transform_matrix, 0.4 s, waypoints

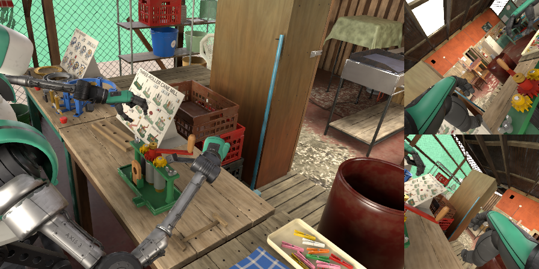R 597 -178 255, 47 39 -79, 61 51 61, 52, tips 15 13 124, 23 80 125, 7 80 125, -10 40 66, -21 39 60. L 529 201 253, 55 -14 -82, -73 41 -55, 52, tips 15 -13 124, 23 -80 125, 6 -81 125, -10 -40 66, -21 -39 59. Base. Camera -6 -839 840, 56 67 -49, 79 -61 8
right matrix: -0.641 0.609 0.467 0.597 0.767 0.509 0.390 -0.178 -0.001 0.608 -0.794 0.255; gripper: 0.052; thumb: 0.015 0.013 0.124; index: 0.023 0.080 0.125; middle: 0.007 0.080 0.125; ring: -0.010 0.040 0.066; little: -0.021 0.039 0.060
left matrix: -0.417 -0.726 0.547 0.529 -0.901 0.409 -0.144 0.201 -0.119 -0.553 -0.825 0.253; gripper: 0.052; thumb: 0.015 -0.013 0.124; index: 0.023 -0.080 0.125; middle: 0.006 -0.081 0.125; ring: -0.010 -0.040 0.066; little: -0.021 -0.039 0.059
base: 0.000 0.000 0.000

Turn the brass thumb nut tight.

right matrix: -0.641 0.609 0.467 0.598 0.767 0.510 0.389 -0.177 -0.001 0.608 -0.794 0.255; ring: -0.010 0.040 0.065; little: -0.022 0.039 0.059
left matrix: -0.261 -0.756 0.600 0.535 -0.965 0.212 -0.154 0.246 -0.011 -0.619 -0.785 0.254; thumb: 0.015 -0.014 0.124; ring: -0.009 -0.040 0.065
